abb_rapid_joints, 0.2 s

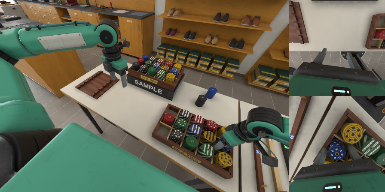R joints 90 56 -101 131 -97 82 36, 423 -220 65, 0 0 -100, -65 76 0, 70. L joints 122 69 -107 127 107 -94 42, 430 319 235, 0 0 -100, -26 -97 0, 70. Torso joints 613. Base. Camera 126 35 563, 61 29 -74, 43 -90 0
T_ROB_R: MoveAbsJ [90.1,55.9,-101.0,131.3,-97.5,81.7,35.7], vmax, fine, tool0;
T_ROB_R: g_MoveTo 69.7;
T_ROB_L: MoveAbsJ [122.4,69.1,-107.2,127.3,106.5,-93.6,41.8], vmax, fine, tool0;
T_ROB_L: g_MoveTo 69.6;
Set_torso [613.2];
Set_base [0.0,0.0,0.0];

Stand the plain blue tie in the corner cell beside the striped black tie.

T_ROB_R: MoveAbsJ [91.3,56.0,-100.0,131.7,-95.7,82.8,35.7], vmax, fine, tool0;
Set_base [-0.2,0.2,0.0];
